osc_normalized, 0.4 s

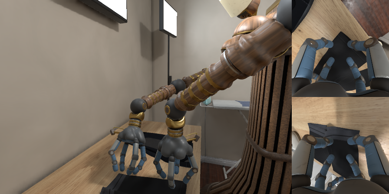R 572 534 60, 0 54 -84, -71 -59 -38, 65, tips 0 -43 179, 43 0 179, 0 42 179, -43 0 179. L 372 497 45, 0 0 -100, -100 1 0, 66, tips 0 43 179, 42 0 179, 0 -43 179, -43 0 179. Camera 282 1061 465, 34 -93 -16, -94 -34 -2

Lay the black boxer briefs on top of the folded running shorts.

[0.003, -0.003, -0.146, -0.036, 0.006, 0.003, 0.33, 0.000, 0.000, 0.000, 0.000, 0.000, 0.000, 0.000, 0.000, 0.000, 0.000, 0.000, 0.000, -0.001, -0.010, -0.144, 0.000, 0.000, 0.000, 0.32, 0.000, 0.000, 0.000, 0.000, 0.000, 0.000, 0.000, 0.000, 0.000, 0.000, 0.000, 0.000]
